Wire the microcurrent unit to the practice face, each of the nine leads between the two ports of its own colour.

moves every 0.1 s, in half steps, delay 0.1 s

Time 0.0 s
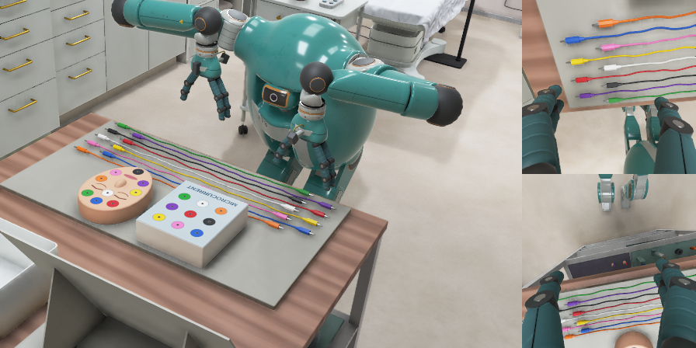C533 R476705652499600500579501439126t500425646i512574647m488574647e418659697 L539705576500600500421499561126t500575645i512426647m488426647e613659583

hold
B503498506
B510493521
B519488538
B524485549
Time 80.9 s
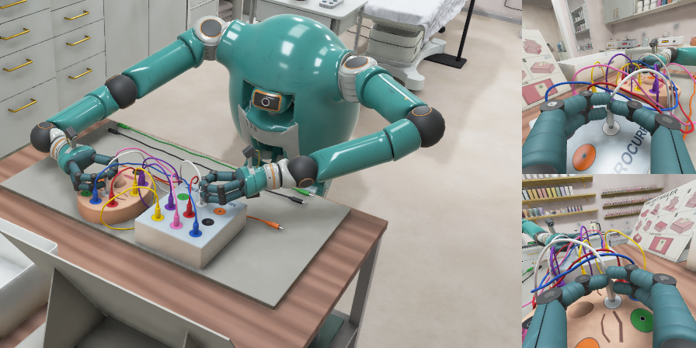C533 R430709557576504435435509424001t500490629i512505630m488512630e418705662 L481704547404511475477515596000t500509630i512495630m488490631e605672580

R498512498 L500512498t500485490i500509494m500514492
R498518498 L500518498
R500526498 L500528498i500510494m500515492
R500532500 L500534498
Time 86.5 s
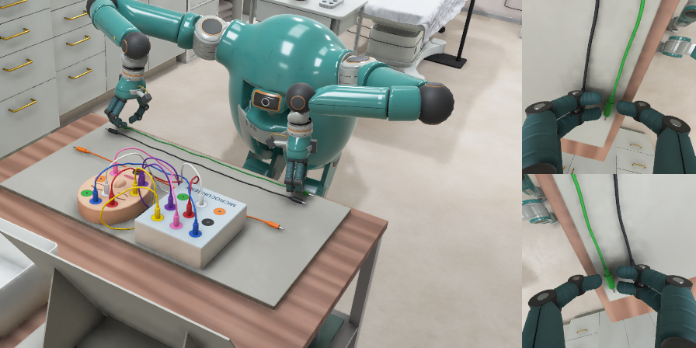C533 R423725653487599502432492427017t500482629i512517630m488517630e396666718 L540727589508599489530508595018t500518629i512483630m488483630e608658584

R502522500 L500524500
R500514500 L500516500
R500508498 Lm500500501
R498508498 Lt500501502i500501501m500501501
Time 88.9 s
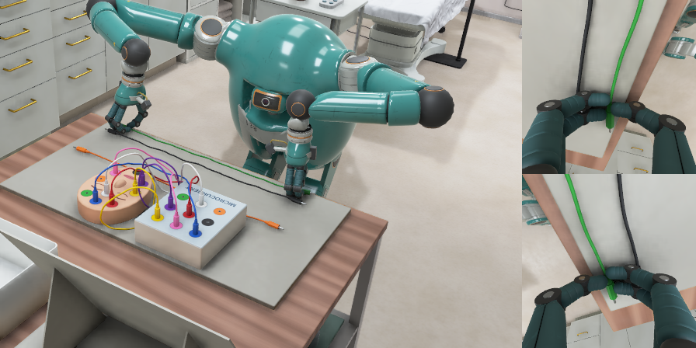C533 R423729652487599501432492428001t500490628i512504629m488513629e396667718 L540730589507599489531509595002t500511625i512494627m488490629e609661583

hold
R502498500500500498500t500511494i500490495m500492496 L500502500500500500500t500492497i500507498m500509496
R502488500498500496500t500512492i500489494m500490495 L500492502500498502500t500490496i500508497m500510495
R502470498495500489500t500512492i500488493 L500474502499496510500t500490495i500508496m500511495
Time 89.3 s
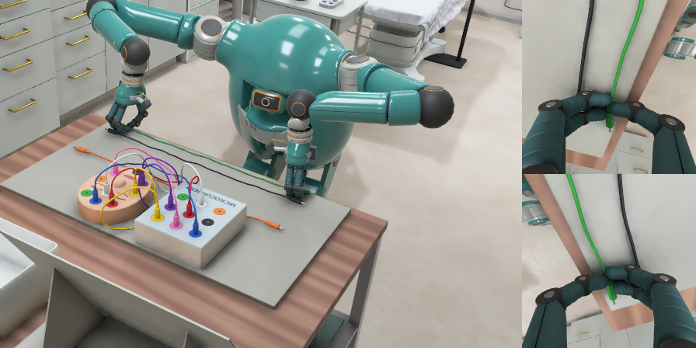C533 R423729652488599501431492428001t500491628i512504630m488513629e396667718 L539730589506599489530509595001t500510626i512495628m488490629e609660583

R501452494492502481500t500509495i500490495m500492497 L498454502496492520500t500490495i500507496
R499434488487502474500i500491495m500493497 L494436501495490528500t500494497i500504498m500508497e549468534
R498422478485502472500 L488422497494490532500t500496499i500503500m500506498
R496418465483502472500t500506497i500493496m500495498 L483418492494488534500i500503499
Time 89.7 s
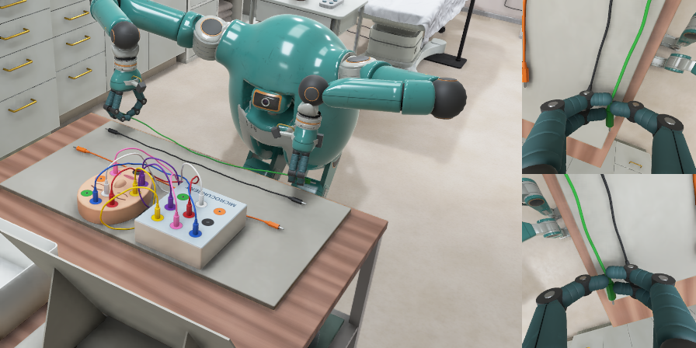C533 R423717650503600494430497429000t500491629i512504631m488512630e397663724 L538719589491599485522516596000t500510627i512495629m488490630e616656588

R493420453483502474500t500504498i500495497m500497499e502486496 L477420487494488536500
R488426442483502474500t500502499i500496498m500498500 L472424481494490536500t500495498i500504498m500507497
R483434434481502474500 L467426474494490534500
R480446427479502475500m500498499 L461434467494490534500
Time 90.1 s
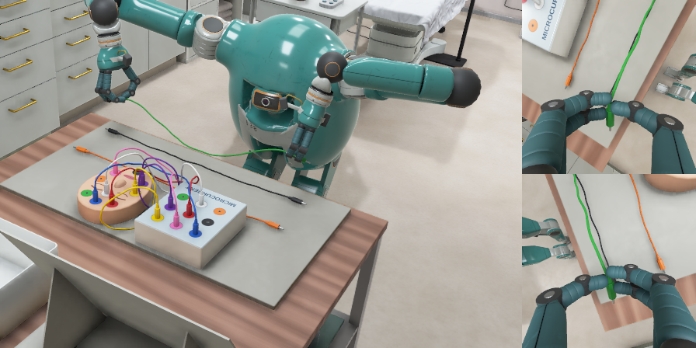C533 R422700639523595481429503430001t500490629i512505632m488513631e398660723 L532701585467592479509525596000t500510628i512495630m488491631e625652595

R477452419478502477500 L456440463494492536500
R475462415478502477500 L453450456494494536500t500494497
R476470413476504477500 L449458450494494536500
R476476413476504479500 L445466450494494536500i500505497m500508496
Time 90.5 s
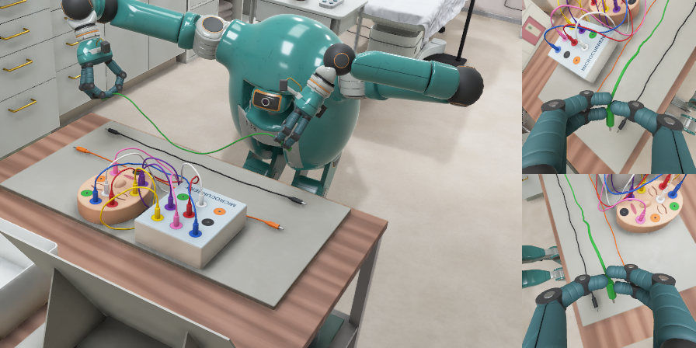C533 R418690621539585465428504430001t500490629i512505632m488513631e396663713 L522688576446580473496530595000t500510628i512495630m488491631e627652597

R476478413476504479500e500520446 L441468449492496535500t500492496i500506497m500509496
R478478409474504479500e503520442 L439472449492498537500t500491495i500507496m500510495e487506488
R482482407474504479500e505524436 L437476451494500538500t500489494i500508495m500511494
R486486406476504479500e510524431 L433478454494500538500t500488493i500509494m500513493
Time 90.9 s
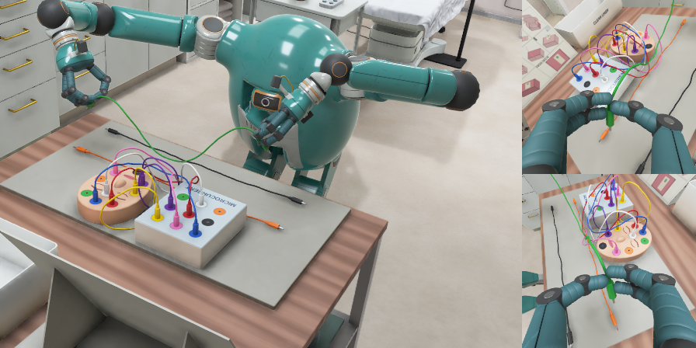C533 R413685601551570450427503431001t500490629i512505632m488513631e396668701 L508681565428561467485532594000t500510629i512496630m488491631e625654594

R490490406476504479500 L428486458494502536500t500487491i500510493m500514492
R497490405476502479500 L424490463496506536500t500487491
R503502406476502477500 L421500469500508536500
R513510405476502477500 L420510477502510536500
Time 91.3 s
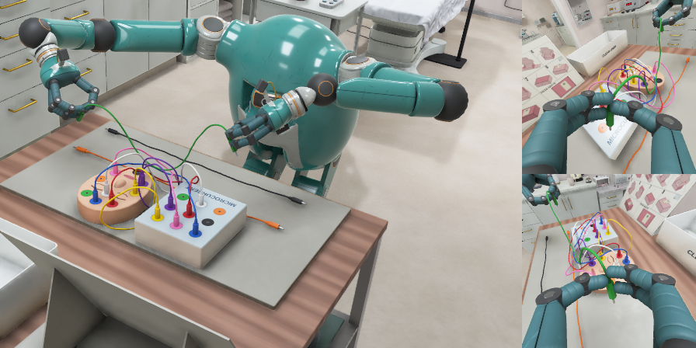C533 R412682580560552439427504432001t500490629i512505632m488513631e400674685 L492677556414539468479529593000t500509629i512497630m488491631e617658588

R518524409479504475500 L421524485504512535500
R521544420479502475500 L429542488509516531500
R520560432478502477500 L439558489513518528500
R516570451479502475500 L455566491515520526500t500488492i500509494m500513493
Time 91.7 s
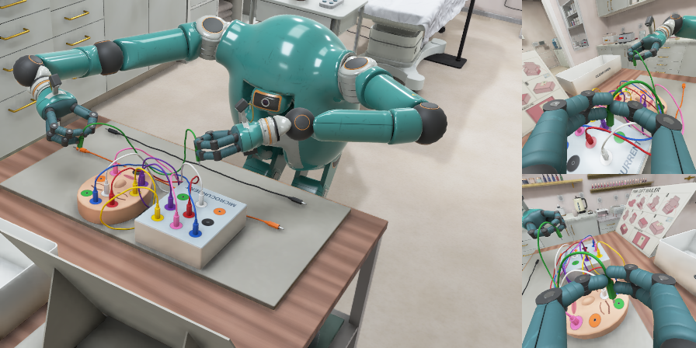C533 R417691559567527431427506432001t500490629i512505632m488513631e410687666 L474686553403516482484518597000t500509629i512497630m488491631e604673580

R509566473481500476500 L473562493515522524500t500489494i500508495m500512494e459492489
R503552488484500480500 L487546494512518517500t500493496i500505497m500509496e465490492
R503534494487500487500 L494534499509514509500t500494496i500504497m500508496e476496495
R502518498495500493500 L498516500t500494496e486502496
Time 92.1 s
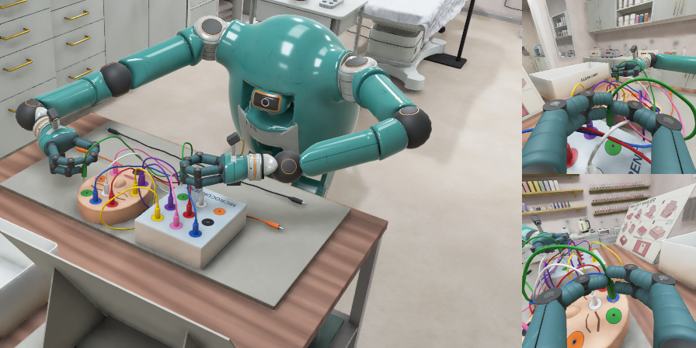C533 R418701555570509429428509431002t500490629i512505632m488513631e415696662 L470696552400505495495508600000t500510629i512497630m488491632e597672578

Le498500500
hold
hold
hold
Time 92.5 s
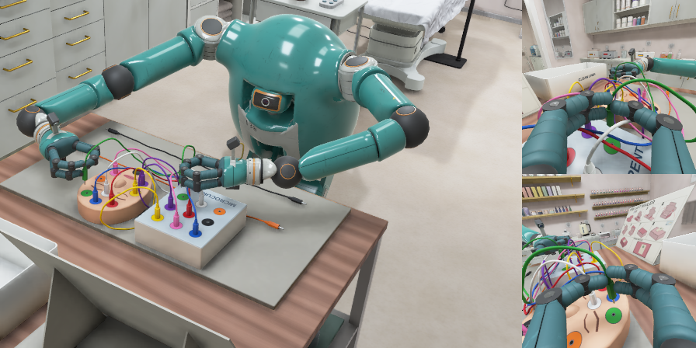C533 R418702555570507429428509431002t500490629i512505632m488513631e416697661 L470697552400504497497506600000t500510629i512496630m488491632e596672578

hold
R500500500
R500504500500500498500 L502504500
R500514502 L504514502498500498500
R502520502502500496500 L504520502498500496500
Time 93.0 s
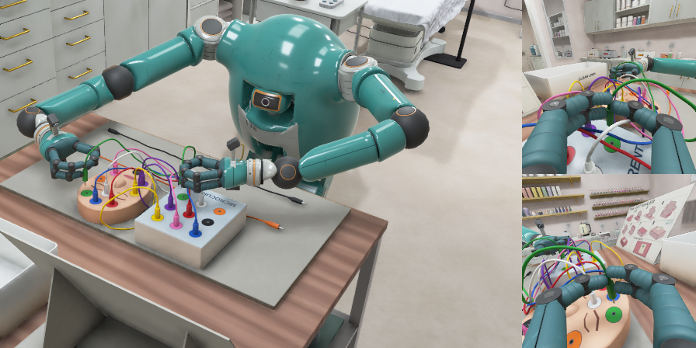C533 R418703555570506429429510431002t500490629i512505632m488513631e416698661 L470698553400505497497507600000t500510629i512496630m488491632e596672578

R502520502504500496500 L504520502499500494500
R500520502 L502522502499500494500
R500520500 L502520500t500493496i500505497m500509496
R500520500 L500520498t500491495i500506496m500510495
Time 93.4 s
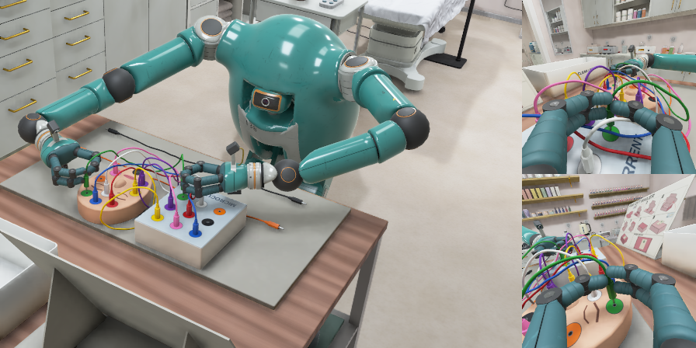C533 R419708556570506429429512431002t500490629i512505632m488513631e417700661 L471703553400509496497508600000t500510629i512496630m488491632e596673578

R500518500 L500518498t500490494i500507495m500511494
R500514500 L500516500t500488493i500509495m500512493
L500512500500500500500t500487492i500509494m500513492
R498512498 Lt500486490i500510493m500514491
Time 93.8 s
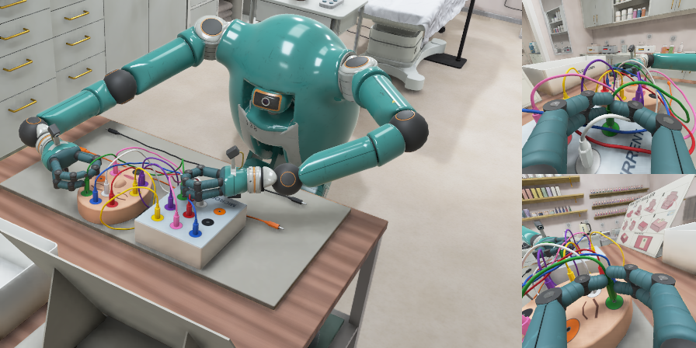C533 R419709556570506429429512431002t500490629i512504632m488513631e418700660 L471704553400508496497509600000t500510629i512497630m488491632e596674577

hold
Li500510493
hold
R498514498 L500514498
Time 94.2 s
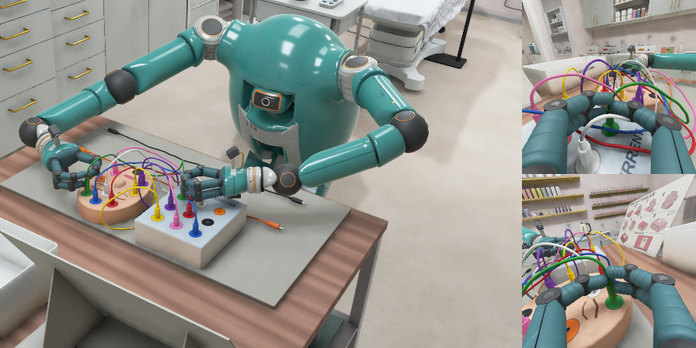C533 R419709556570506429429512431002t500490629i512504632m488513631e418700660 L471704553400508496497509600000t500509629i512497630m488491631e596675577

R496522498 L500522496
R496530500 L500530496
R498536500 L500536498
R496544500502502498500 L500544496502500500500
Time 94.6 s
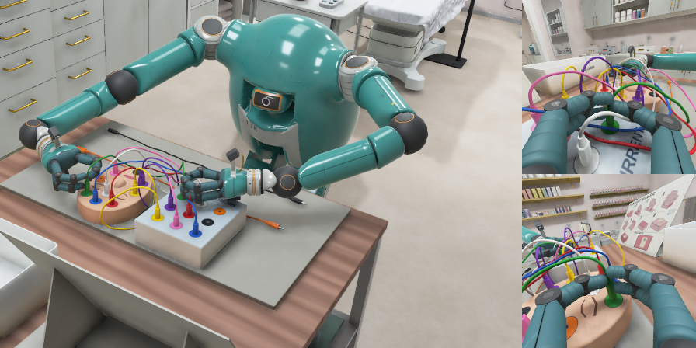C533 R419710556570505429429512431002t500489629i512504632m488513631e419700659 L471705553400507497497509600000t500509629i512497630m488491631e595676577

R492548499498502496500 L503550494502500502500
R496548498502500498500t500506497i500495497m500497498 L503554494502500496500
R501540492511500507500m500496498 L499556494504498484500
R501524494513500510500t500508496m500496498 L496540496504498482500
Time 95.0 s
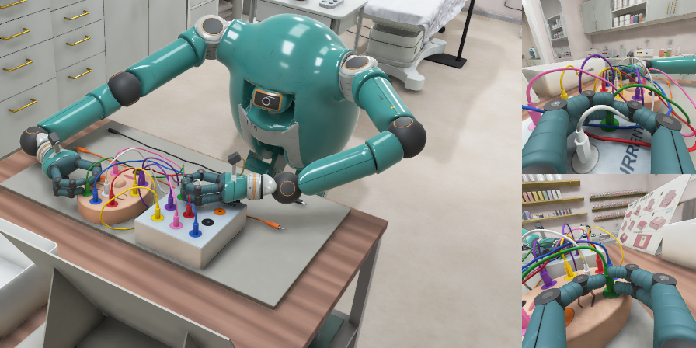C533 R419714556570503428429512431005t500488630i512506632m488513631e421701657 L471707554400504498498510600000t500509629i512497630m488491631e595679577

R500498496506500503500 L500518496503498490500
R500486496500500496500t500506496i500493496 L500506496502500498500t500488492i500508494m500513493
R498482498t500502498i500500498m500499499 L500502496t500496496i500500497m500505496
R500482498t500496499i500507498m500502499 L502500496t500505500i500490500m500496499
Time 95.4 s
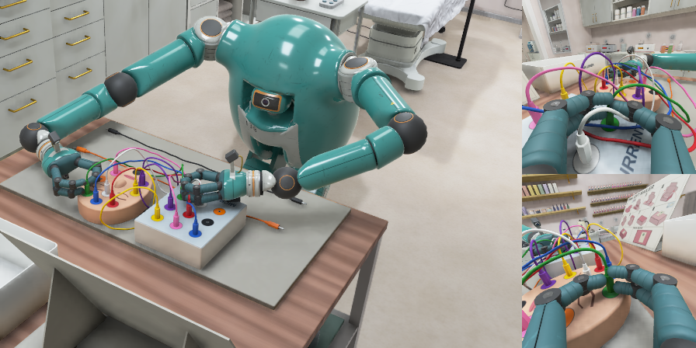C533 R418713556570507429428514432005t500488630i512507632m488513631e418702660 L471707553400509497498508600000t500510629i512496630m488491631e595675577

R500486498498500500500t500494500i500510499m500504500 L502500498t500508501i500487501m500493500
R500502500t500494500i500509500 Lt500509501i500487501m500492499
Rt500497500 Lt500506501i500493501m500493500
L498500500t500502500i500498500m500495500
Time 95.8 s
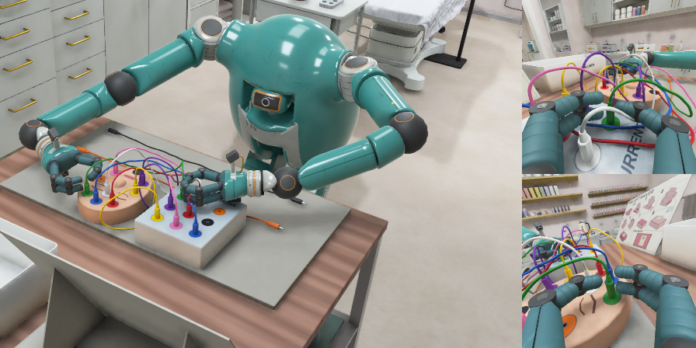C533 R419711556570506429428513431016t500483630i512515631m488516630e418701660 L471706553400509497498508600016t500517629i512484630m488485630e596675577

Lm500496500
Lt500499500
R500504500 Lm500498501
Lm500499501
hold
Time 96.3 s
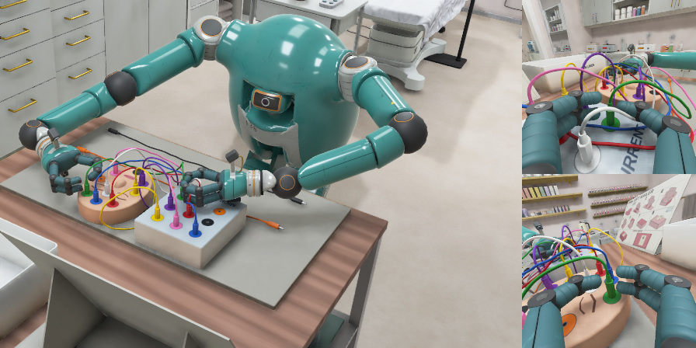C533 R418711556570506428428513431017t500482629i512516631m488517631e418701660 L471706553400509497498508600018t500518629i512483630m488481630e595675577

Lm500500501
Lm500501501
R500502502 L502500500
R493500507502500502500 L510496501498498500500m500501500
R484496514503500506500 L518490502496494496500
R479484522509498511500 L522476502495490489500
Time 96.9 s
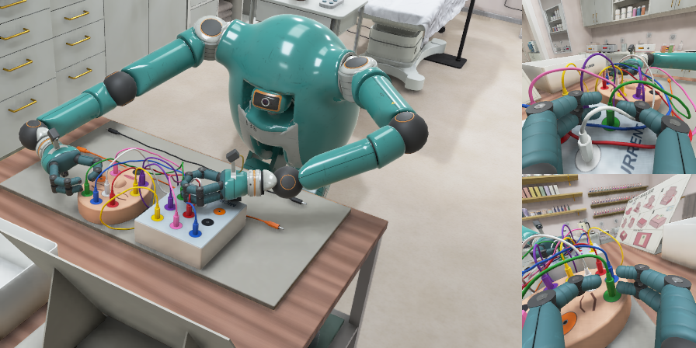C533 R417711557569508429428513432017t500482629i512516631m488517631e416701662 L472706553401509496496509600018t500518630i512483630m488482631e598675578

R477472528514498518500 L520462502494486485500m500501499
R477450526516498522500 L518448504490482481500
R480436520517498524500 L517442506491478475500
R484426518519496526500 L524438505495476473500
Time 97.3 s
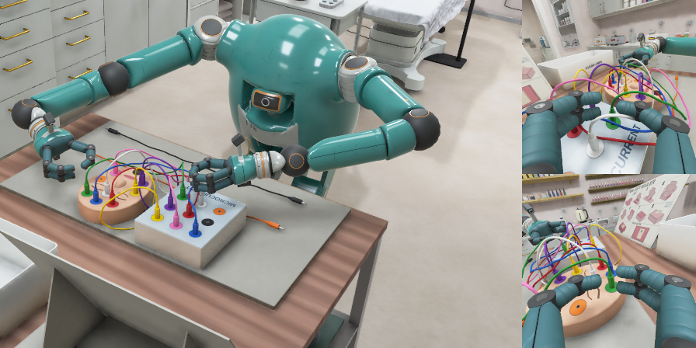C533 R413706562569522431428510432017t500482629i512516631m488517631e411696666 L476698553403519485488515598017t500518630i512483630m488483631e604674580

R487430525519496526500 L530442505499478474500
R493444542519496526500 L539452510509484475500
R501462561519496526500 L548468518519490474500e524454515
R508478569519496526500 L554480524517498472500
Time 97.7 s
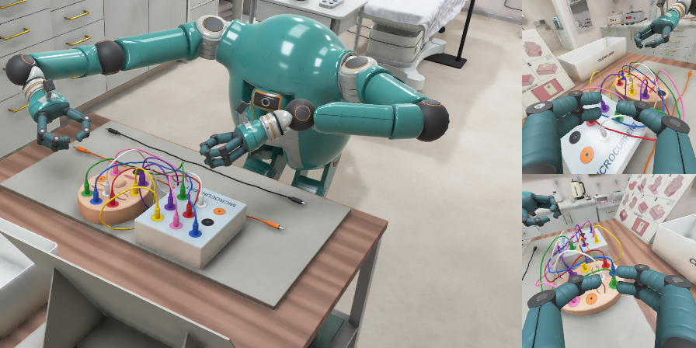C533 R410691570563547438428505431017t500482629i512516631m488517631e406680672 L484685555413540471476517596017t500518630i512483630m488483630e609664583

R512490572519496526500 L555490528512508469500
R514500574519496526500 L555498528506514466500
R514498574517494526500 L555498528502516466500
R516500574517494526500 L555502528500516466500
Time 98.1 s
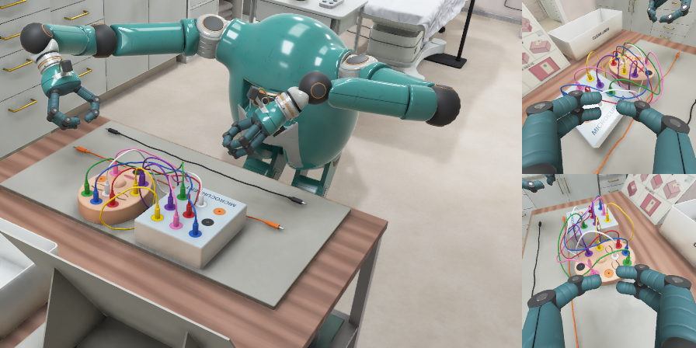C533 R412689584554565446429501430017t500482629i512516631m488517631e401676682 L495684560422559478483515598017t500518630i512483630m488483630e613659585

R516504572517494526500 L555508528500516466500
R516508572517494526500 L553516526498516466500
R514514572517492526500 L549524526498516466500
R512520570517492526500 L546530523498516466500
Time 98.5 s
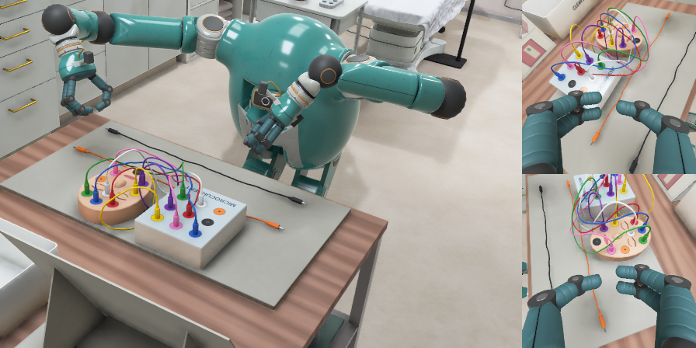C533 R415690602539582459433495426017t500482629i512516631m488517631e397670696 L508686567439578486501518598017t500518630i512483630m488483630e616656588

R510524568519492524500 L544534521498516466500
R509528567519492526500 L544538521496516467500
R509532567517492526500 L542540521496516467500e492494499
R509536565517490526500e498484536 L540544519496516465500e488494497
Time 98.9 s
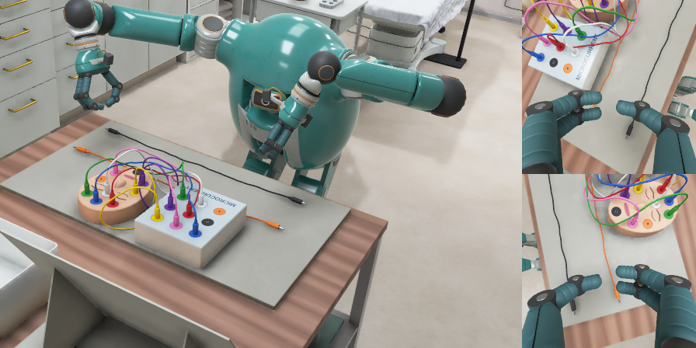C533 R417696618523593472438492422017t500482629i512516631m488517631e396667704 L519695572459591490518518597017t500518630i512483630m488483630e615655588

R507538561517490526500 L536544516496516465500
R505540559517490526500 L534546516496516467500
R505546559517490524500 L535550514496516467500
R503548559517490524500 L533552514496516467500
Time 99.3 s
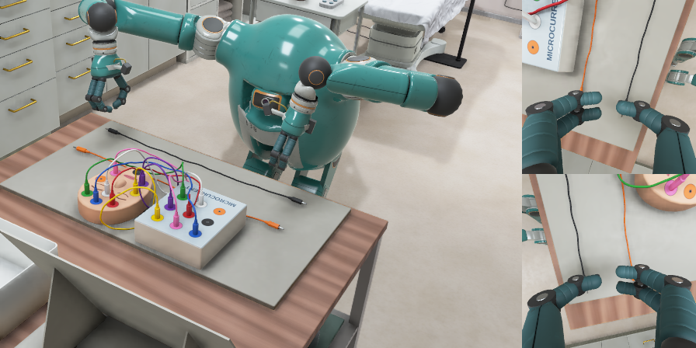C533 R418704630507598484445490417017t500482629i512516631m488517631e396665709 L526703576479597491532516593017t500518630i512483630m488483630e613655587

R504548555515490524500 L531550514494516467500
R503540543514490522500 L527544513495512473500
R502530532512492517500 L521536510496508479500
R502516516507496509500 L511520505
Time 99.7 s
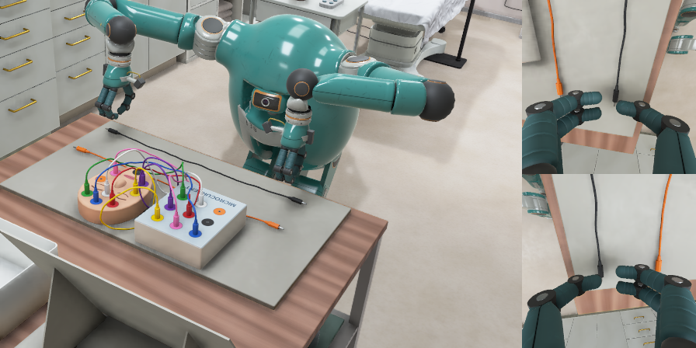C533 R418714643489599496454491411017t500482629i512516631m488517631e396665713 L534715579502599488546510588017t500518630i512483630m488483630e607657583

L502506500500502496500
hold
hold
R500500500
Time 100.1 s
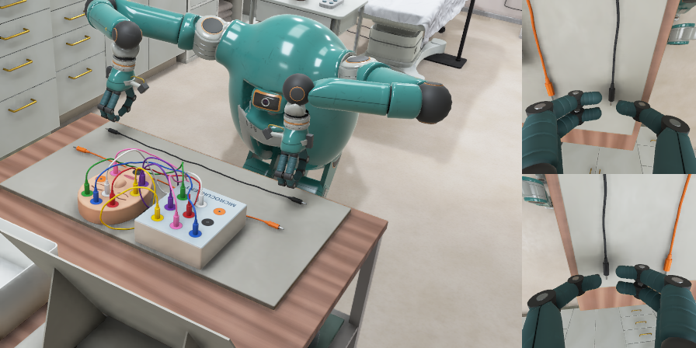C533 R418715644486599498455492411017t500482629i512516631m488517631e396666713 L535717579506599488548508587017t500518630i512483630m488483630e607658583

hold
hold
R500498500
hold
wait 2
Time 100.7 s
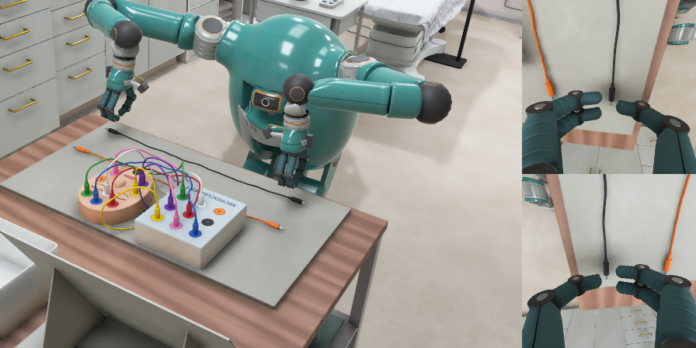C533 R418715644487599498455492411017t500482629i512516631m488517631e396666713 L535717579505599488548508587017t500518630i512483630m488483630e607658583

R500520500 L498520500
R500538498500502500500 L498538500e496506498
R500546498 L498546500e496512496
R500544500500502500500 L498542500e499518494
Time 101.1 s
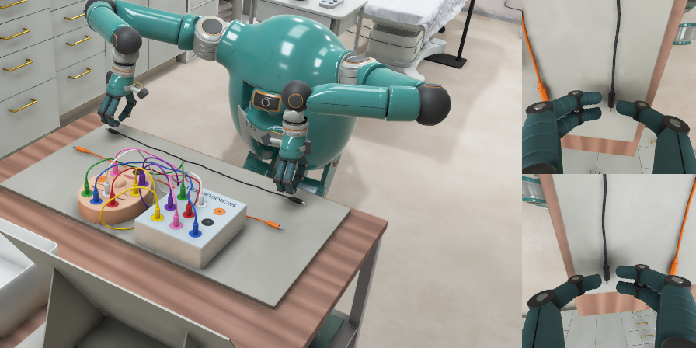C533 R418722644487599498455492411017t500482629i512516631m488517631e395668713 L535723579506599488548508587017t500518630i512483630m488483630e606660582

R500538500500504500500 L498538500e494514495
R500534500 L498534500500498500500
R500526500 L500526500
R500512500 L500514498
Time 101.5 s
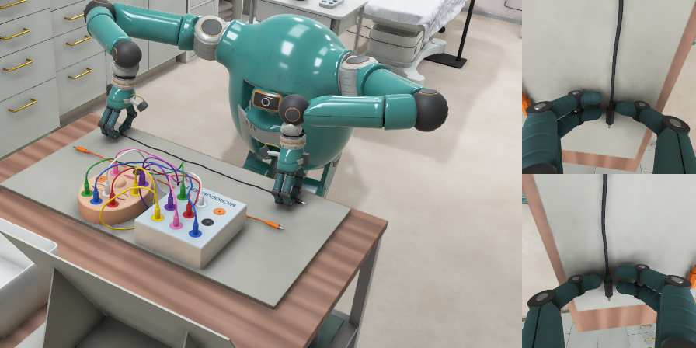C533 R418728644487599498453492412017t500482629i512516631m488517631e395670713 L535729579506599488547508588017t500517629i512483630m488483630e605662582

R500508500 L498514498
L498514498500500500500t500501502
Rt500504501i500496500m500496500 Lt500499501i500502500m500502499
Ri500495500m500495500 Lt500495499i500505499m500505498
Rt500504501m500495500 Lt500491497i500508497m500508496
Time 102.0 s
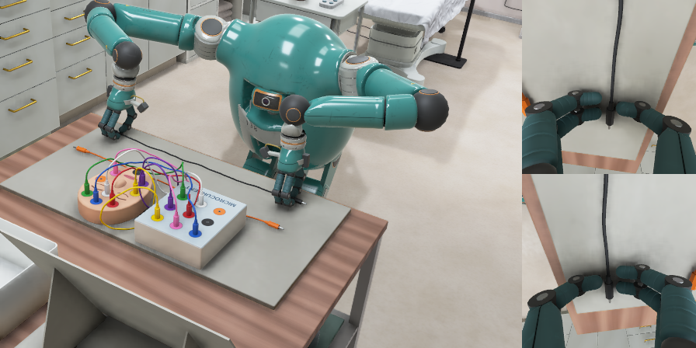C533 R418729644487599498453492412016t500483628i512516630m488516631e395670713 L535730579505599488547508588017t500518627i512483630m488484630e605662582

Rt500503501i500495500m500495500 Li500508497
R498506498t500503501i500495500m500495500 Lt500494498i500507498m500505498
Rm500499500 Lt500495499m500505499
Rt500498501i500495501m500501500 Lt500494499i500504500
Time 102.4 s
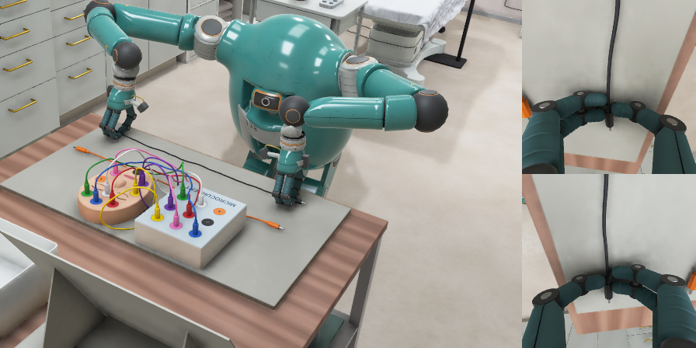C533 R418729644487599498453492412007t500487629i512511630m488510631e395670713 L534730579505599488547508588005t500512625i512490627m488489627e605662582

Ri500495500 Lm500506499
Ri500495500 Lt500494499i500504500
Rt500504499i500498499m500496498 Lt500493498i500504499m500507498
Rt500508496i500496497m500493496 Li500504499
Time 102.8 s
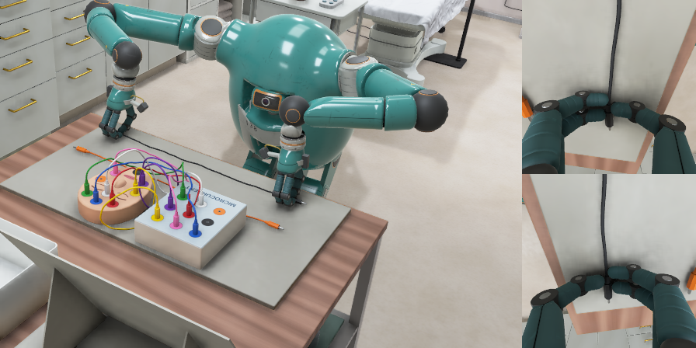C533 R418729644487599498453492412006t500486629i512506630m488511631e395670713 L534730579505599488547508588003t500511626i512491627m488489628e605662582

Rt500512494i500494496m500490495 Li500504499m500507498
Rt500510495 Lt500493497
Lt500492497i500504499m500508498
Rt500510495
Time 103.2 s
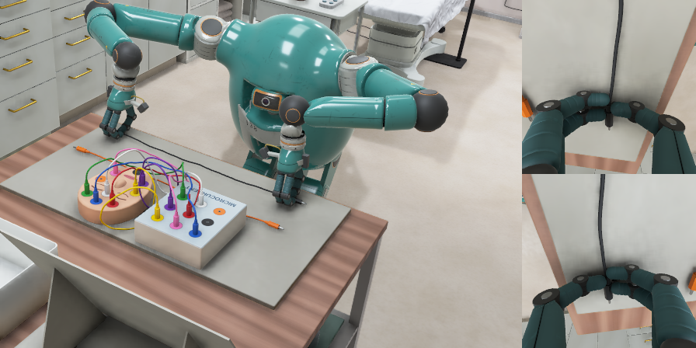C533 R418729644487599498453492412002t500488628i512505629m488509629e395670713 L535730579505599488547508588002t500511626i512493627m488489628e605662582

Ri500494497
hold
Rt500512493i500493496m500490495 L500510498t500490496i500506498m500510497
R498498496500500498500t500513492i500492495m500488494 L500502498500498502500t500489495i500507497m500511496
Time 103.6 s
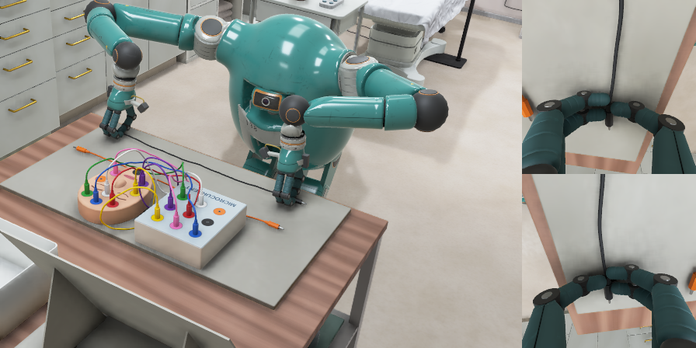C533 R418729644487599498453492412001t500488628i512505629m488509630e395670713 L534730579505599488547508588002t500511627i512493628m488490629e605662582

R498488496500500496500 L498492498500498504500t500488494
R500470496499500488500t500512493m500489495 L498476498499494512500t500487493i500507496m500512495
R502454496497500477500t500510495i500494497m500491496 L498456502500490518500t500488493i500506497m500511495
R503442494495500471500 L496442502502488522500t500491495i500504498m500509497
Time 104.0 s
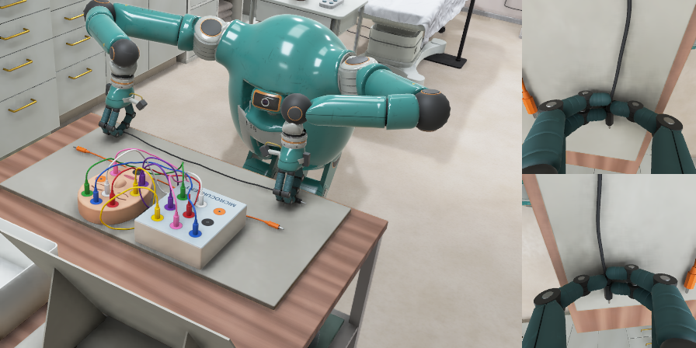C533 R418726643491600498453494412001t500489629i512505629m488509630e395669714 L534728579501599488545510589000t500510628i512494628m488490630e608661583

R501438490494498465500t500510494 L492436497501486524500i500505498m500510496
R502438484492498463500m500490496 L489436493501486526500
R502440482490500465500 L487438490501488526500t500494496i500503498m500507497
R502442478490502465500 L485438486501488524500
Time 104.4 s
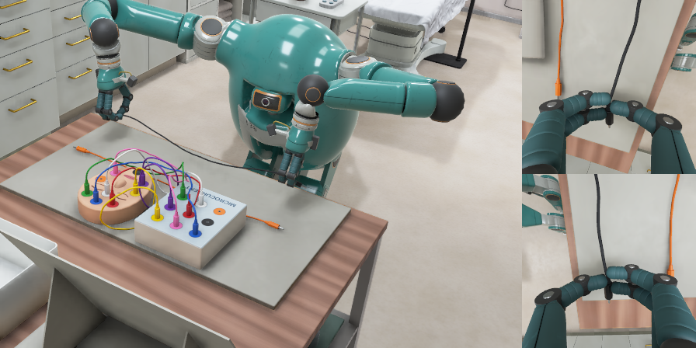C533 R420713641516598494453502412001t500489629i512505630m488509630e396666717 L532714578485598488533517593000t500510629i512494629m488490630e616658587

R501444476488504464500 L484438482501488524500i500502498
R499448470486504466500e500498498 L481442476501488526500t500493496
R500450466483506468500e500496496 L479446473501488526500
R501454460483508468500 L478450467501488526500
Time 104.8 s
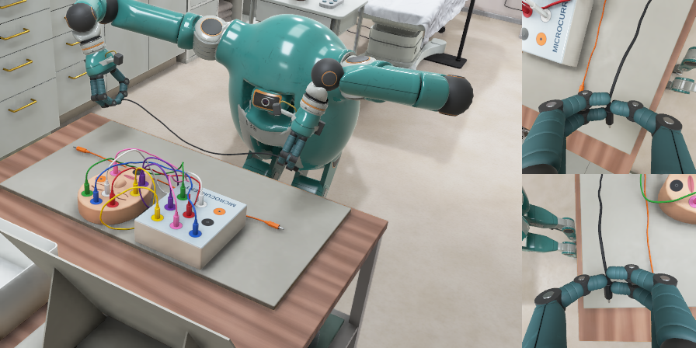C533 R420700636541590484452506412001t500489629i512505630m488509631e396665718 L528700574467594486521521595001t500510629i512494629m488490630e621655591

R501460456481510470500 L474454463501490526500
R499466452479512471500 L470460460501490526500
R500470450477514473500 L469464456501490526500
R502472448477516475500 L467468452501490526500e498502498
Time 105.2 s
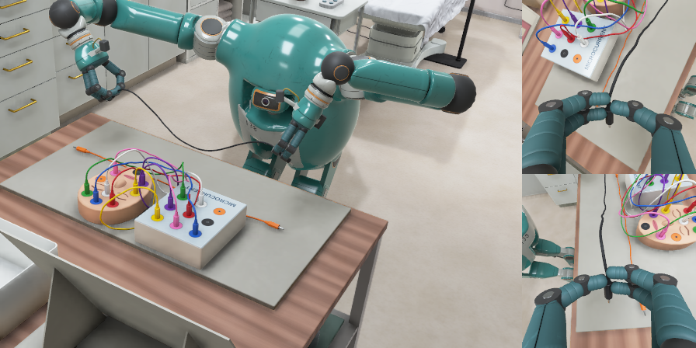C533 R421691626558575469447506415001t500489629i512505630m488509631e396667715 L522690566451586483508523597001t500510629i512494629m488490630e622655592

R504476446476518479500 L467474452499490526500e496500498
R508478445474520481500 L465476452499492528500
R512482445474520481500 L463476450499492528500
R516488443476522481500t500511493i500492496m500490495 L463478450501492528500
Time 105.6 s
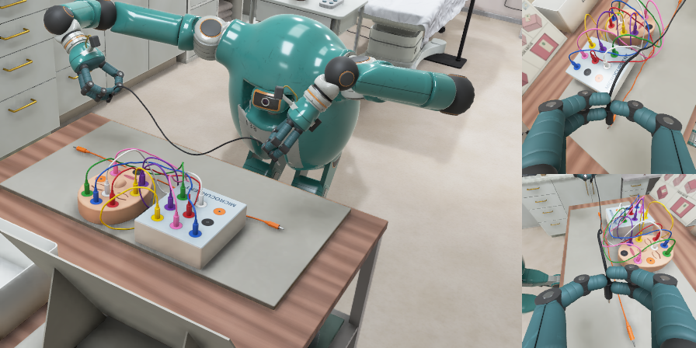C533 R422685613564557448437500422001t500489629i512505630m488509631e395670715 L514683556436574480497524597001t500510629i512494629m488490630e621656591

R520490444476522483500i500493496 L461482451501492528500
R526494447474524485500i500492496 L459484451501492528500
R532500447476526485500t500513492i500491495m500488494 L457486453499492528500i500504498m500508497
R536506450476526485500t500514491i500490494m500487493e498516496 L453492456499494528500i500503498m500507497
